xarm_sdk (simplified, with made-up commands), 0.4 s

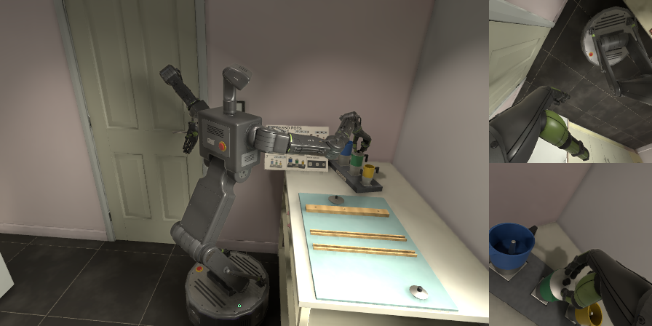R 677 -372 179, 0 1 -100, 87 -49 0, 25, tips 14 26 124, 23 67 125, 7 67 125, -10 40 63, -21 39 58. L 25 380 161, -88 -37 -30, -21 -25 94, 96, tips 15 12 123, 21 -106 124, 4 -106 125, -13 -107 122, -28 -104 102. Base. Camera -855 -976 785, 64 64 -42, 71 -70 2
right.set_servo_cartesian([677.1, -371.7, 179.4, -179.8, -0.3, 60.5])
right.set_gripper_position(225)
right.move_thumb(14.4, 26.5, 124.2)
right.move_index(23.4, 67.1, 125.3)
right.move_middle(6.6, 66.8, 124.7)
right.move_ring(-9.7, 40.2, 62.5)
right.move_little(-21.4, 38.7, 58.2)
left.set_servo_cartesian([24.5, 379.5, 161.3, 107.4, 8.4, -64.7])
left.set_gripper_position(850)
left.move_thumb(15.0, 12.0, 123.1)
left.move_index(21.1, -105.7, 124.2)
left.move_middle(4.0, -106.2, 125.3)
left.move_ring(-12.5, -106.9, 121.5)
left.move_little(-28.1, -104.4, 102.2)
base.move(0.0, 0.0, 0.0)

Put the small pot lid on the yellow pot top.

right.set_servo_cartesian([659.4, -390.1, 215.4, -179.9, -0.4, 58.3])
right.set_gripper_position(258)
right.move_thumb(15.4, 24.3, 124.2)
right.move_index(23.4, 68.4, 125.3)
right.move_middle(6.6, 68.9, 124.7)
right.move_ring(-9.7, 40.2, 65.8)
right.move_little(-21.5, 38.7, 59.7)
left.set_servo_cartesian([24.4, 379.7, 161.4, 107.4, 8.4, -64.7])
